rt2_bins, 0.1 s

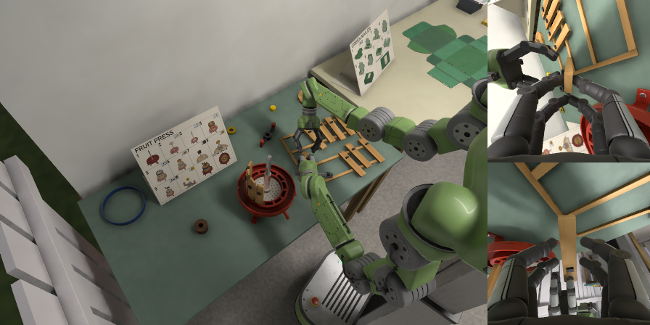R 523 -196 88, -36 43 -83, -81 -58 5, 35, tips 18 -25 146, 18 26 147, -18 25 147, -18 -26 147. L 486 -113 107, 47 -66 -59, -32 50 -81, 6, tips 19 10 146, 18 -12 146, -18 -5 145, -18 5 145. Base. Camera 201 627 1220, 35 -43 -83, -77 -63 0

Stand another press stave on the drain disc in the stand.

0 131 121 129 115 133 107 182 128 128 128 128 128 128 128 128 128 128 128 128 127 130 135 151 115 105 255 128 128 128 128 128 128 128 128 128 128 128 128 128 128 128
